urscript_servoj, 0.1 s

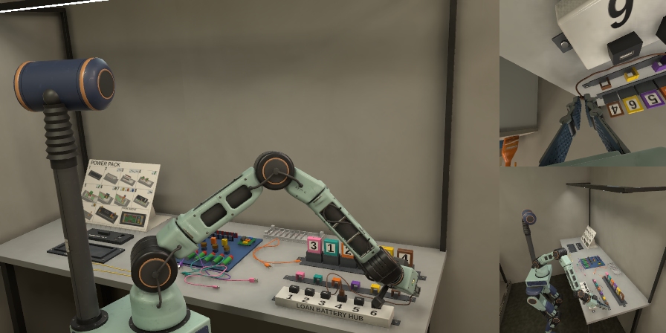R joints 36 52 -14 90 100 43 54, 627 -394 908, 78 1 -62, 0 100 1, 11. Torso joints 360. Base. Camera -633 -887 1644, 73 63 -26, 64 -77 -6
servoj([0.6321, 0.9111, -0.2530, 1.5762, 1.7484, 0.7528, 0.9495])
rq_move(236)
set_torso([0.360])
set_base([0.000, 0.000, 0.0000])

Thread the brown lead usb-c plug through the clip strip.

rq_move(255)
set_base([0.000, 0.000, 0.0001])
